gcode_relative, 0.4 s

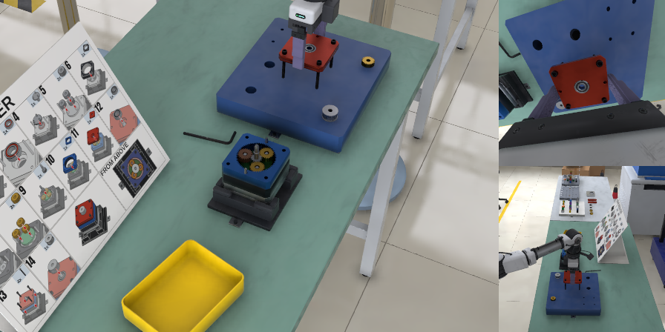R 777 -18 121, 0 1 -100, 16 -99 -1, 90. Camera 203 979 1024, 39 -55 -73, -81 -59 1

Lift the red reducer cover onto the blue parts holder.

G91 G1 X0.4 Y-0.9 Z-41.2 A0.0 B0.0 C0.0 S79.9
